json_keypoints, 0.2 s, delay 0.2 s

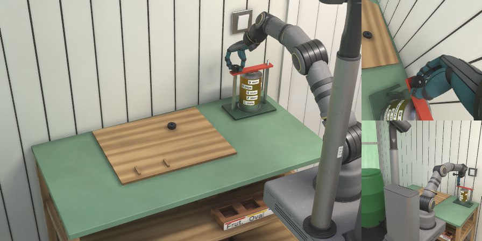R 637 29 195, -1 0 -100, 87 50 -1, 26, tips 12 18 104, 18 57 105, 3 58 105. Base. Camera -918 964 1096, 77 -36 -53, -42 -91 -1
{"arm": {"points": [638.0, 28.2, 314.8, 616.4, 17.0, 195.0, 656.6, 40.2, 194.6], "thumb": [11.6, 18.2, 104.3], "index": [17.8, 56.9, 105.2], "middle": [3.4, 57.6, 105.1]}, "base": [0.0, 0.0, 0.000]}

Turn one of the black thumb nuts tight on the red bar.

{"arm": {"points": [638.0, 27.2, 315.3, 624.3, 34.7, 195.4, 650.1, 21.1, 195.2], "thumb": [14.3, 32.0, 101.3], "index": [17.2, 48.0, 102.9], "middle": [3.4, 52.7, 103.8]}}
